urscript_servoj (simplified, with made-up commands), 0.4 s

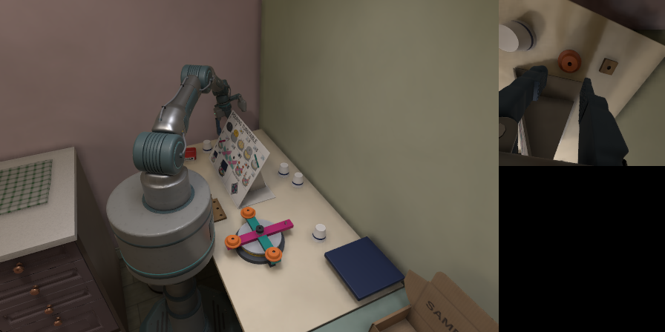R joints -71 74 50 -13 56 153, 314 682 114, 17 -6 -98, 95 27 15, 56. Torso joints 337. Base. Camera 173 -822 1022, 13 78 -61, 99 -16 0
servoj([-1.2398, 1.2893, 0.8760, -0.2248, 0.9849, 2.6668])
rq_move(97)
set_torso([0.337])
set_base([0.000, 0.000, 0.0000])

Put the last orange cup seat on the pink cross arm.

servoj([-1.2406, 1.4203, 0.7812, -0.2303, 0.9448, 2.6773])
set_base([0.000, 0.000, -0.0001])
